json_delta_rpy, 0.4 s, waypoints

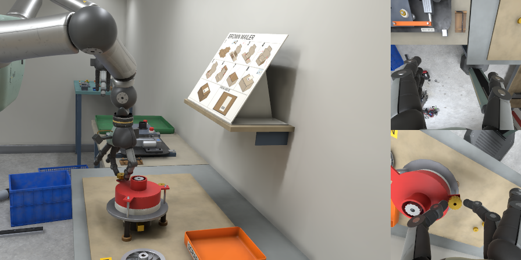R 449 -169 158, 0 -1 -100, -56 83 -1, 30, tips 0 -25 145, 23 99 132, 0 22 146, -23 99 132. L 398 391 323, 0 0 -100, 0 -100 0, 126, tips 0 76 145, 23 -74 147, 0 -74 147, -23 -74 147. Base. Camera 372 -1280 572, 25 94 -23, 97 -24 8

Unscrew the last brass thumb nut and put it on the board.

{"right": {"position": {"x": 1.2, "y": -0.2, "z": -0.8}, "rotation": {"roll": 0.3, "pitch": -0.1, "yaw": -54.4}, "thumb": {"thumb_x": 0.0, "thumb_y": -0.1, "thumb_z": 0.0}, "index": {"index_x": 0.0, "index_y": 2.5, "index_z": -2.3}, "middle": {"middle_x": 0.0, "middle_y": -0.5, "middle_z": 0.0}, "ring": {"ring_x": 0.0, "ring_y": 3.3, "ring_z": -2.9}}, "left": {"position": {"x": 0.1, "y": 0.3, "z": -0.2}, "rotation": {"roll": 0.0, "pitch": -0.1, "yaw": 0.0}}, "base": {"forward": 0.0, "left": 0.1, "turn_left": 0.0}}
